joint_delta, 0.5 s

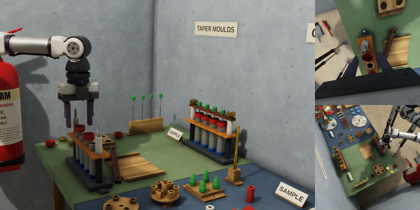R joints -62 100 83 131 78 89 52, 596 -29 942, 0 0 -100, 85 -52 0, 54. Torso joints 617. Base. Camera -181 -710 1237, 86 46 -23, 48 -88 3

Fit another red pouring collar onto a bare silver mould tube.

R413491481430497536652500
